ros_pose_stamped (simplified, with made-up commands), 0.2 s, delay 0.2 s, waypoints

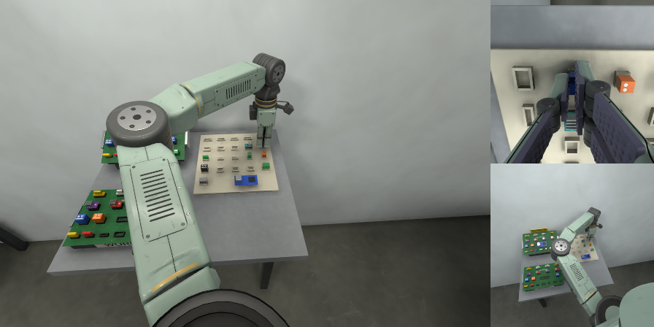R 774 -232 36, 0 0 -100, -98 21 0, 5. Base. Camera 234 -21 528, 67 -18 -72, -26 -96 0
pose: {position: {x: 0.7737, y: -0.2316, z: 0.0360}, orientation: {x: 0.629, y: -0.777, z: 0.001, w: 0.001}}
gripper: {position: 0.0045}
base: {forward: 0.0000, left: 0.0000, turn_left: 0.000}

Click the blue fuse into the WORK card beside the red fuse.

pose: {position: {x: 0.7684, y: -0.2202, z: 0.0728}, orientation: {x: 0.629, y: -0.777, z: 0.002, w: -0.001}}
gripper: {position: 0.0000}
base: {forward: 0.0001, left: -0.0003, turn_left: 0.000}
